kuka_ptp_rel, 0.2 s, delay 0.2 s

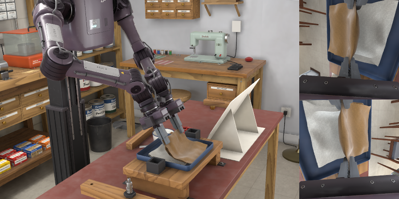R joints 49 39 -85 93 -39 -49 27, 519 -135 887, 47 0 -88, 88 -1 47, 3. L joints 21 11 -55 83 0 -69 -35, 520 -11 885, 48 -1 -88, -88 1 -48, 3. Torso joints 884. Base. Camera 1164 -1301 1476, -50 82 -30, 86 51 -4

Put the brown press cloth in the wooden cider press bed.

R: PTP_REL {A1 -0.97, A2 0.45, A3 -3.54, A4 0.90, A5 6.29, A6 -1.19, A7 -2.30}
R: GRIP(0.0)
L: PTP_REL {A1 -0.20, A2 1.53, A3 -4.38, A4 0.52, A5 3.62, A6 1.22, A7 1.11}
L: GRIP(4.7)
